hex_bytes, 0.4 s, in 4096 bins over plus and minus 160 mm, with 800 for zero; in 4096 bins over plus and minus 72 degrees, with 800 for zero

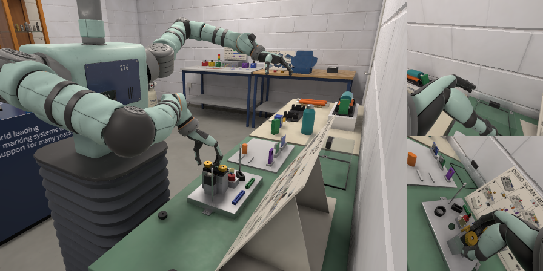R 4 363 715, -1 100 0, 98 1 -21, 35, tips 12 16 104, 20 63 105, 5 63 105. L 288 129 1010, 12 64 -76, -99 0 -15, 81, tips 13 9 104, 18 -86 105, 4 -88 105. Base. Camera 469, -1 36 93, 100 2 0

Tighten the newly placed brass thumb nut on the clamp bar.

7E47EE7F97FF7FA31F90C800800800800800800800800800807804804800800800000800800800800800800800800800800800800
